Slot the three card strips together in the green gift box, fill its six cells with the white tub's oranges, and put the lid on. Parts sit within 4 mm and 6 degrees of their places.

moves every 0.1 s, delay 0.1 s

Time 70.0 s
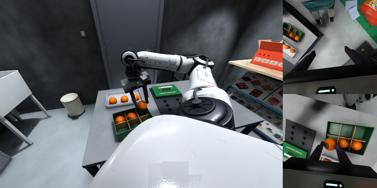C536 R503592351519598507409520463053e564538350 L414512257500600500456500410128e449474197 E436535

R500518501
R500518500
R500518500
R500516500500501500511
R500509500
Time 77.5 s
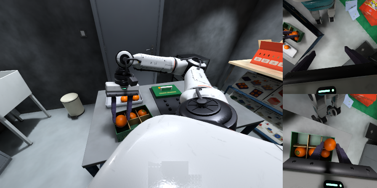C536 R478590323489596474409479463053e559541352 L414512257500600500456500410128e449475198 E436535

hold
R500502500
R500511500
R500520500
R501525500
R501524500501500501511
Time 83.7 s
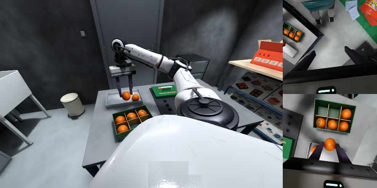C536 R480587364504600491407500463053e547544355 L414512257500600500456500410128e449474197 E436535

R519501449495500499500
R519501449495500499500
R519500452495500498500
R515501461496500498500
R511504472497500499500
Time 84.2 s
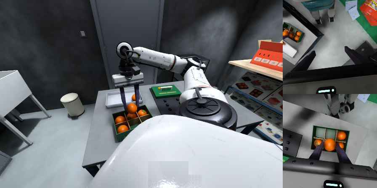C535 R490587338506599485407500463053e559540352 L414512257500600500456500410128e449475198 E436535

R506506483
R503507492498500499500
R501507497
R500506499499500500500
R500504499
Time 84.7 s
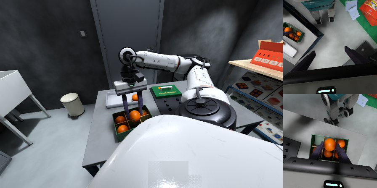C536 R494590329508598482407500463053e562539351 L414512257500600500456500410128e449474197 E436535

R500503500
R500502500
hold
hold
R500507500
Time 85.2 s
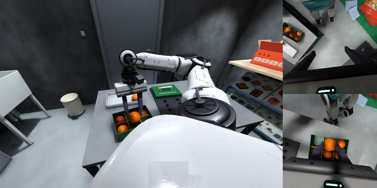C536 R494591329507598481407500463053e562539351 L414512257500600500456500410128e449474197 E436535

R500515500
R500519500
R500520500
R500519500
R500517500501500500511
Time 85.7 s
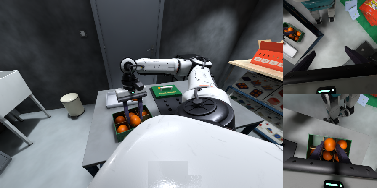C536 R494599329507598481407500463053e563539350 L414512257500600500456500410128e449474197 E436535

R500510500
hold
hold
hold
hold
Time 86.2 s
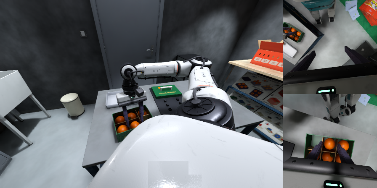C535 R494604329507598482407500463064e563539350 L414512257500600500456500410128e449474197 E436535

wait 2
R500487501
R500474504502500501500
R499473515503500502500
R499479527503500501500
R498489541504500501500
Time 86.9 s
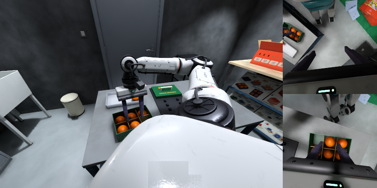C535 R494595332506599485407499462064e564539350 L414512257500600500456500410128e449474198 E436535

R498499551504500501500
R498503555504500501500
R498504556504500502500
R498504556505500502500
R498504556505500501500
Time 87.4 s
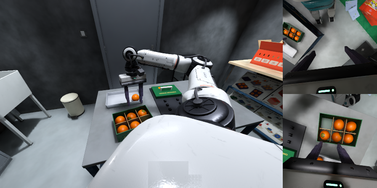C536 R493593359503599490407499463064e563539350 L414512257500600500456500410128e449474197 E436535

R498504556505500501500
R498504554505500502500
R498505544505500502500
R499505532
R499506519503500500500
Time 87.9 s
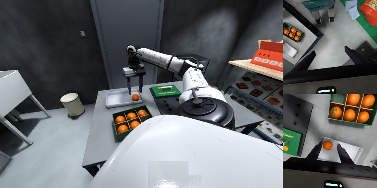C536 R492595387500600497407499463064e556543353 L414512257500600500456500410128e449474197 E436535

R499507509
R500508503
R500507501
R500505500
R500503500
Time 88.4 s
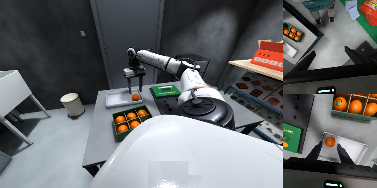C536 R491599392500600499407500463064e554544354 L414512257500600500456500410128e449474197 E436535

hold
hold
hold
R499510500
R498519500501500500497
R498523500
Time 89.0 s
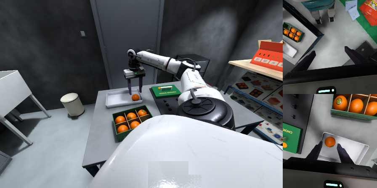C535 R491601392500600500407500463064e555544353 L414512257500600500456500410128e449474198 E436535

R499521501
R500513500
R500504500500500500497
hold
R500499500500500501497
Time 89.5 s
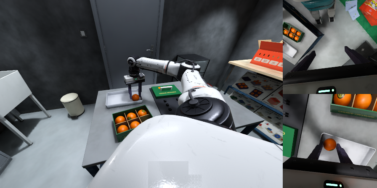C536 R491610392500600500407500463058e555545353 L414512257500600500456500410128e449474197 E436535

R500500500
R500500500500500500497
hold
R500499500500500500497
R500499500500500500497
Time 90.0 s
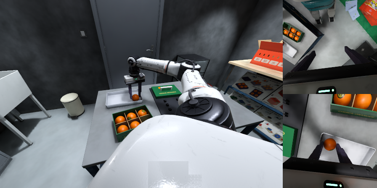C536 R491610392500600500407500463054e555545353 L414512257500600500456500410128e449474197 E436535

R500499500500500500497
R500500500
R500500500500500500497
R500498500
R500488500
R500477500500501499500
R501465498499501497500
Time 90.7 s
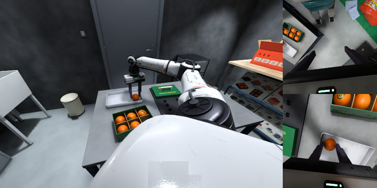C536 R491608392500600500407500463053e555544353 L414512257500600500456500410128e449474197 E436535

R503457494498500496500
R506461484497500495500
R509471473497501494500
R512484461498500494500
R515493454498500494500
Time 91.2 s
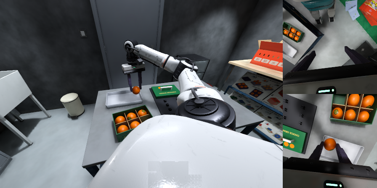C536 R493589385507600497407506464053e552544354 L414512257500600500456500410128e449474197 E436535

R516498451497501494500
R515500450496501494500
R515501450496500495500
R516500450497500495500
R516500449497501495500
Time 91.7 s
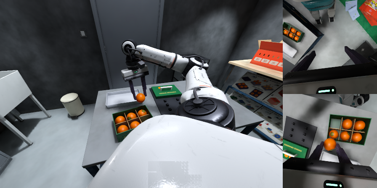C536 R501587360517598494408514464053e561540351 L414512257500600500456500410128e449474197 E436535

R514500451496501495500
R511502461496501495500
R509504472
R505506483498500498500
R502506492
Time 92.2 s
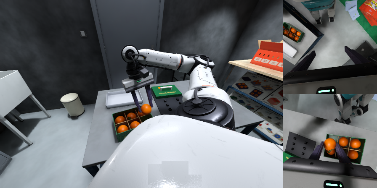C536 R508587337525596490409520464053e565538350 L414512257500600500456500410128e449474197 E436535

R500506497
R500506499
R501505500
R500504500
hold
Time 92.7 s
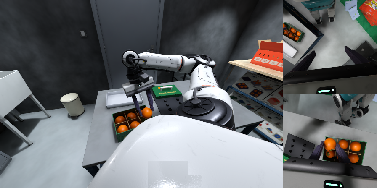C536 R509591335526596489409521464053e565537349 L414512257500600500456500410128e449474197 E436535

hold
hold
R501510500
R502520500
R501525500
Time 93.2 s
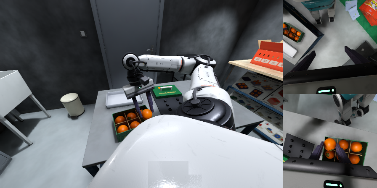C535 R509594335526596489409520464053e566537349 L414512257500600500456500410128e449474197 E436535

R500523500500500500511
R500514500
hold
hold
hold
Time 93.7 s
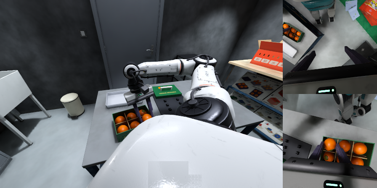C536 R509602335526596489409521464059e566537349 L414512257500600500456500410128e449474197 E436535

R500500500
hold
hold
R500489501501506501500
R501478503503512501497
R505476508503516501500
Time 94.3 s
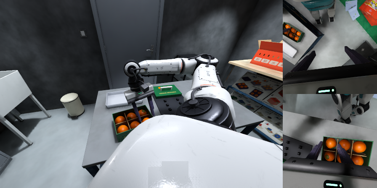C536 R509599336525596488407520470064e567536348 L414512257500600500456500410128e449474197 E436535

R508482515503517501500
R512490523503518501500
R515497528503518501500
R516500531503518501497
R517501533503518501500
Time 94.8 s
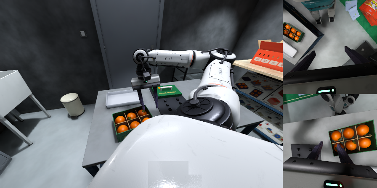C536 R515592347518597487402519503058e576530343 L414512257500600500456500410128e449474197 E436535

R518502533504517500497
R518502533504517500500
R518502533504518501497
R517502534504518501500
R517502534504518501497
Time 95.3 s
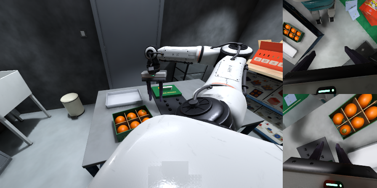C536 R525593365512598487409516537052e582525337 L414512257500600500456500410128e449474197 E436535

R517502534504518501500
R518502533504518501497
R518502533504518501500
R517502534504517501500
R517502534504517500500
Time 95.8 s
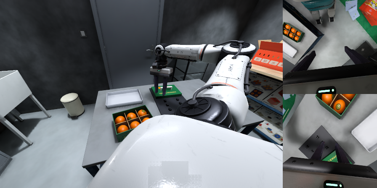C535 R535594384506599490427511567046e582523336 L414512257500600500456500410128e449474197 E436535

R517502533504518500500
R518502533504518501500
R518502534504518501500
R518501534504518501500
R517501534504517501500
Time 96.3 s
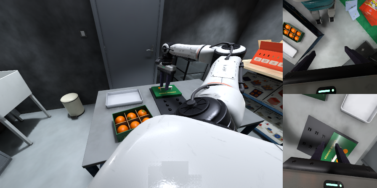C535 R544595402502600494454506589046e579525339 L414512257500600500456500410128e449474197 E436535

R517502534504517500500
R515502530504515500500
R512501523503512500500
R507500514502508500500
R504500507
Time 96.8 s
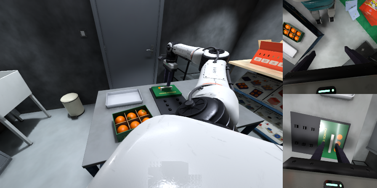C536 R552596417500600499480501598046e573530345 L414512257500600500456500410128e449474197 E436535

R502500503501501500500
hold
hold
hold
hold
R500508501500500499488
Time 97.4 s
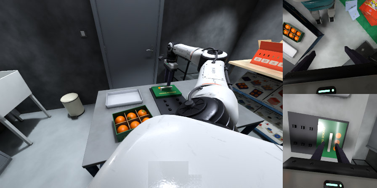C536 R553596418500600500482500598046e572531345 L414512257500600500456500410128e449474197 E436535

R500516501500501499500
R500522501
R500523500
R500521500
R500517500
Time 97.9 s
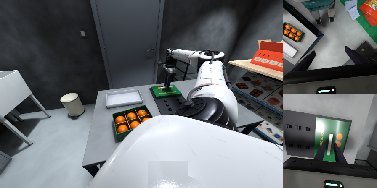C536 R553606419501600500483500598034e571532346 L414512257500600500456500410128e449474197 E436535

R500510500
hold
hold
R500500500500500500466
hold
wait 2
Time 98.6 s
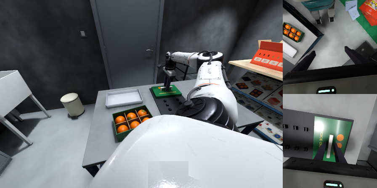C536 R553610419500600500483500598034e571533346 L414512257500600500456500410128e449474197 E436535

hold
hold
hold
hold
R501488500
R500474500e503499498
